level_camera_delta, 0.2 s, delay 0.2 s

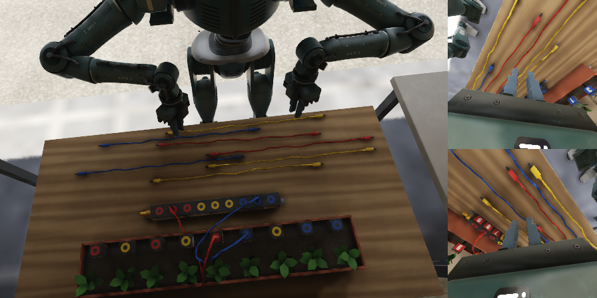R -186 783 412, -1 95 -30, 44 28 85, 19. L 200 742 450, -1 97 -25, 48 -21 -85, 19. Base. Camera 1729, -4 92 40, 100 4 0

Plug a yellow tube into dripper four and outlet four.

R508509530517482525500 L535524532516514476500 B500500500
